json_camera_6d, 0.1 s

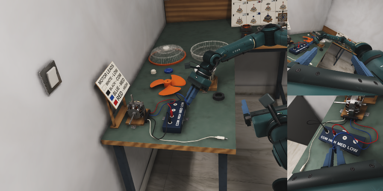R 201 19 1201, -46 87 20, -34 -38 86, 11. L 328 10 701, 16 -48 86, 92 -25 -32, 110. Base. Camera 781, -16 -83 -53
{"right": {"position": [0.201, 0.019, 1.201], "rotation": [-0.822, -0.327, -0.466, -0.338, -0.378, 0.862], "gripper": 0.011}, "left": {"position": [0.328, 0.010, 0.701], "rotation": [-0.368, -0.839, -0.402, 0.915, -0.250, -0.316], "gripper": 0.110}, "base": [0.000, 0.000, 0.000]}

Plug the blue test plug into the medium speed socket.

{"right": {"position": [0.186, 0.023, 1.204], "rotation": [-0.717, -0.428, -0.550, -0.403, -0.389, 0.828], "gripper": 0.000}, "left": {"position": [0.327, 0.010, 0.701], "rotation": [-0.368, -0.839, -0.402, 0.915, -0.250, -0.316], "gripper": 0.110}, "base": [0.000, 0.000, 0.000]}
